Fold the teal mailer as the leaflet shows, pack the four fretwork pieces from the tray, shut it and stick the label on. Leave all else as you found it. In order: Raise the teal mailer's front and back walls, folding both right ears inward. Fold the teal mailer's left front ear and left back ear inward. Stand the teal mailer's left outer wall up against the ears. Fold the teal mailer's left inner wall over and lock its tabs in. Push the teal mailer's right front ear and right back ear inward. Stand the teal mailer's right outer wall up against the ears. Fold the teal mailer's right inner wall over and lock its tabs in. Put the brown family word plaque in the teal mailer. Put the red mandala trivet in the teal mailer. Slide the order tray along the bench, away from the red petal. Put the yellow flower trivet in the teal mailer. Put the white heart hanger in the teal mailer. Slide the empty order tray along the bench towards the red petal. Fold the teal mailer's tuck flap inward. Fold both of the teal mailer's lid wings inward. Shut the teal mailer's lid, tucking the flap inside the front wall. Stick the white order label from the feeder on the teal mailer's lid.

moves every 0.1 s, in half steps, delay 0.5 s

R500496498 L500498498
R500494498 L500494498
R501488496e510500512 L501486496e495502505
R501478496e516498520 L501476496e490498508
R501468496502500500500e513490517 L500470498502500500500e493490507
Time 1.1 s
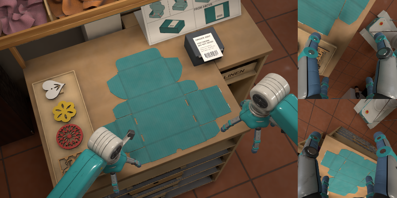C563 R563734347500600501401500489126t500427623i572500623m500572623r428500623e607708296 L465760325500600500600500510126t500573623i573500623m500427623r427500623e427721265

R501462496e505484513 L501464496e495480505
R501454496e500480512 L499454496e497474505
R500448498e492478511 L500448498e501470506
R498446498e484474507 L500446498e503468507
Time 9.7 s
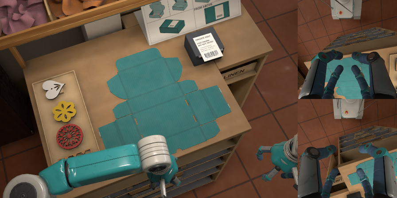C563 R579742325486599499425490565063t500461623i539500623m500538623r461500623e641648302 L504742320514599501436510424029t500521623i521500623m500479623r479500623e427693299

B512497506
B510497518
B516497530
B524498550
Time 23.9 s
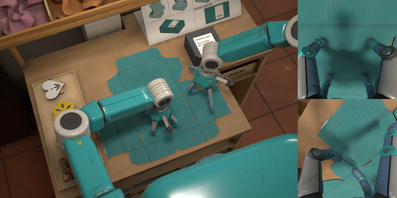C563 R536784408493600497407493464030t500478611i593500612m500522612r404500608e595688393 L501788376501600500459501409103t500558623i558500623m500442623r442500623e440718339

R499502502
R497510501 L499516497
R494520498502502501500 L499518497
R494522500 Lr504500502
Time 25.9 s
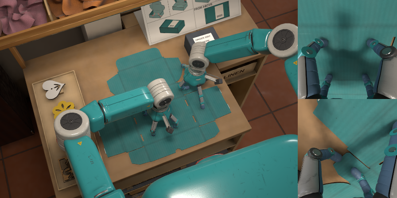C563 R530791411495600499406495466030t500475611i597500608m500519610r404500608e588695393 L501788376501600501459501409103t500558623i558500623m500442623r442500623e439719339

R489508494t500507497i497500503m500494498r504500503
R489500494i496500504r505500504
R489494494499498504500r505500504
R489488494497500509500t500506499i500500499m500504501r499500500 Li500500501
R491486495493500514500t500508499i503500497r496500497
R493486495492500516500t500510497e526494505
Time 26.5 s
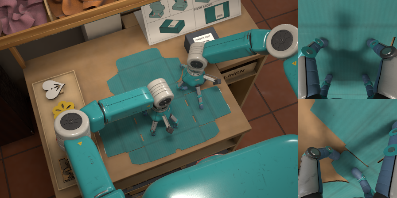C563 R529791411496600499406496466035t500472612i596500609m500521611r404500609e587695392 L501788376501600500459501409103t500558623i558500623m500442623r442500623e439719339

R495486496495500515500t500511496e526496505
R493490495497500509500t500512495e516502503
R491496495t500512494e502502501
Rt500513493
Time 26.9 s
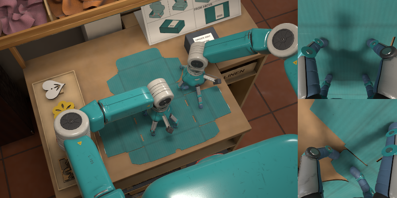C563 R529789411492600498406492466033t500471614i593500611m500518610r407500611e590695393 L501788376501600500459501409103t500558623i558500623m500442623r442500623e439719339

Rt500513493
Rt500514492
Rt500514492
R486494493497498508500t500514492
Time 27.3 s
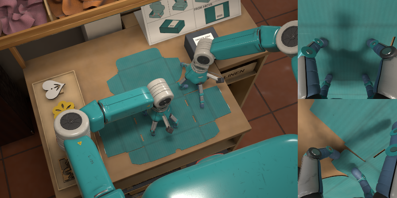C563 R529788411485599495407484466034t500473614i596500608m500521611r404500608e594694394 L501788376501600500459501409103t500558623i558500623m500442623r442500623e439718339

R484484490493498521500t500514492 Lr504500501
R482478490487500531500t500514491
R479476486486500535500t500514491
R476476485486500533500t500513493
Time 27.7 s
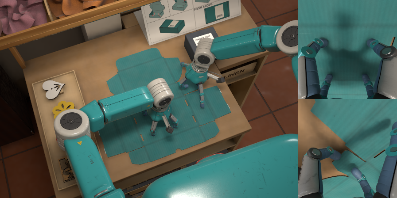C563 R530788411485599495407484466033t500475613i596500608m500521611r404500608e594694394 L501788376501600500459501409103t500558623i558500623m500442623r442500623e439718339

R474478485487498531500t500510497
R479484486488498528500t500503503 Lr505500502
R482486490490500522500t500498505
R482484492494500517500t500495507
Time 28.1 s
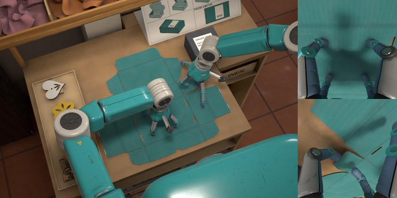C563 R529784412470595490411469467029t500478609i596500608m500521611r404500608e604697395 L501788376501600500459501409103t500558623i558500623m500442623r442500623e439718339

R482486492497500509500t500492508e500500500 Li501500501
R487494494t500490509
Rt500489509
Rt500488509 Li501500501
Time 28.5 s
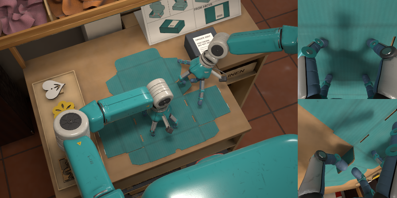C563 R525779409451585482420448470016t500491601i596500608m500521611r404500608e612702395 L501788376501600500459501409103t500558623i557500623m500442623r441500623e439718339

Rt500486510
R499500502500500500500t500485510 L499500502
Rt500484510 Li502500500
Rt500487508
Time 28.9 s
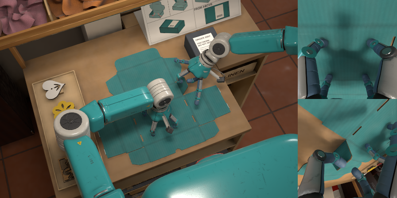C563 R522776408446582481423443471020t500487605i596500608m500521611r404500608e612702395 L501788376501600500459501409103t500558623i557500623m500442623r442500623e440718339

hold
Rt500501499 Lr503500500
Rt500503498 Li499500500r502500500
R498498495t500505497 L501508498
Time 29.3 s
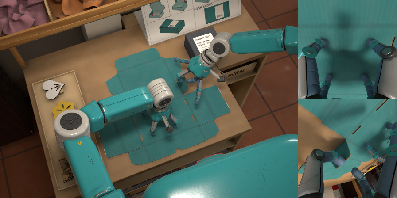C563 R522775409446582481423443471030t500477613i596500608m500521611r404500608e612702395 L501788376501600500459500409103t500558623i558500624m500442623r443500624e440718339

R493498491497500501500t500506497 L501516496499500497500
R489496490t500506497 L501518496r502500500
R487496494t500505497
R487496495t500504497 Lr503500501
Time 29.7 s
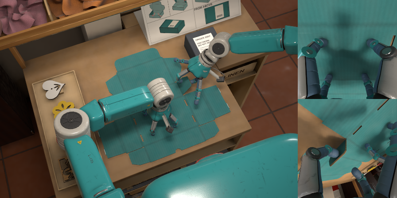C563 R522776409446582481423443471038t500470616i596500608m500521611r404500608e612702395 L501788376501600500459500409103t500558623i559500623m500442623r444500624e440718339

R487496495t500504498
R483498494501500498500t500503498
R481500493501498496500
R497500501504500489500
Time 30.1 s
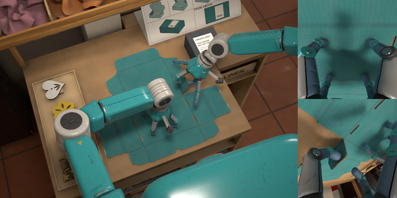C563 R520776407446582480423442472032t500476613i596500608m500521611r404500608e611702395 L501788376501600500459501409103t500558623i558500623m500442623r442500623e440718339

R520498509506500483500t500501500
R533496514507500479500e492462497
R540496514508500477500t500500501 Li501500501r503500502
R547488499509500475500t500499501
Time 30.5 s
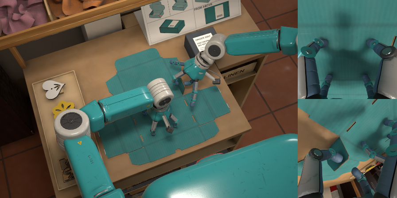C563 R517775406447582480423443472028t500479610i596500608m500521611r404500608e607702395 L501788376501600500459501409103t500558623i558500623m500442623r442500623e440718339

R559480482510500472500
R567474472512500470500t500499500
R565474470510500470500t500499500e504428482
R551490456509500475500e493446485
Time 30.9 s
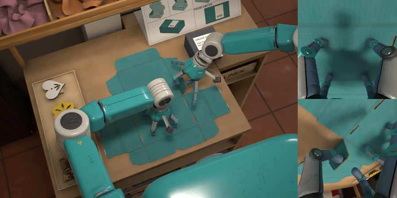C563 R521775408458589484416455469028t500480610i596500608m500521611r404500608e605694395 L501788376501600500459501409103t500558623i558500623m500442623r442500623e440718339

R533510442506500483500e485464488 L499518497
R525520433504500489500e476472490
R524522430501500490500e472476490 Li502500500
R522522429501500490500
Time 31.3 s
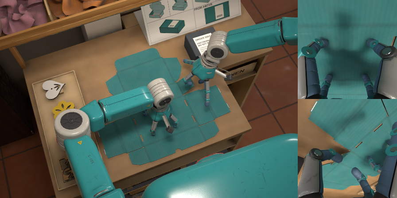C563 R535772403477597492409476466029t500479611i596500608m500521611r404500608e607680392 L501788376501600500459501409103t500558623i557500623m500442623r442500623e440718339

R522522431503500491500
R518528441503500492500
R514534454 L499518497499500497500
R512536460
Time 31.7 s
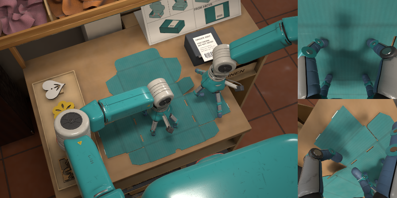C563 R544775389490599496407489466029t500478611i596500608m500521611r404500608e603673390 L501788376501600500459501409103t500558623i557500623m500442623r442500623e440718339

R511536463e472518501 Li503500501
R508524477e477510498
R503508491e490502499
Re501502503
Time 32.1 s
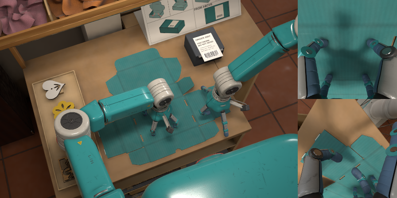C563 R548780377495600498406495466029t500478611i596500608m500521611r404500608e595672389 L501788376501600501459501409103t500558623i558500623m500442623r442500623e440718339

hold
hold
hold
hold
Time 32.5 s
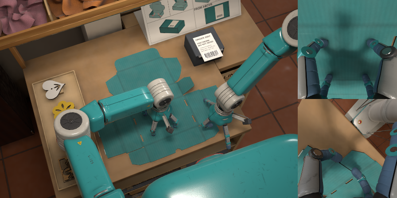C563 R550787370495600498406495466029t500478611i596500608m500521611r404500608e591674389 L501788376501600501459501409103t500558623i558500623m500442623r442500623e440718339

hold
R501498504
hold
Li504500500
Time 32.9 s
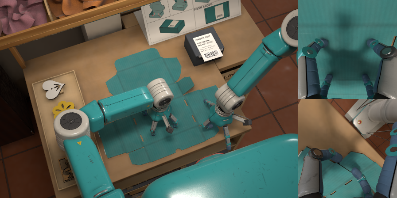C563 R550787370495600498406495466029t500478611i596500608m500521611r404500608e591675389 L501788376502600501459501409103t500558623i558500623m500442623r442500623e440718339

R499498502
hold
R497500501
R497508501500498500500 Li504500499
R496514501
R495516502500498500500
R495516502 Lr502500501
